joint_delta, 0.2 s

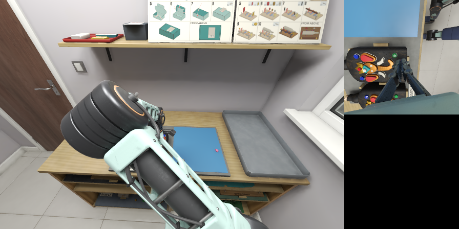R joints -70 45 -50 110 47 48 68, 423 238 103, -1 0 -100, -96 -27 1, 3. Torso joints 387. Base. Camera 5 139 733, 77 4 -64, 5 -100 0

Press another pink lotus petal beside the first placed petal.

R500500500500500501500497
